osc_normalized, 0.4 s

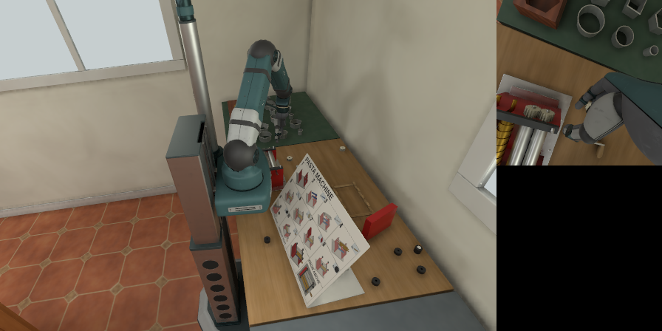R 229 402 135, -24 -70 -67, 19 65 -74, 20, tips 15 22 124, 15 71 126, 6 44 74. Base. Camera 89 -711 865, -1 78 -62, 100 -5 -8

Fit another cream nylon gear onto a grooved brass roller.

[0.120, -0.025, 0.005, 0.284, -0.153, -0.277, 0.57, 0.000, 0.000, 0.000, 0.000, 0.000, 0.000, 0.000, 0.000, 0.000, 0.000, 0.000, 0.000]
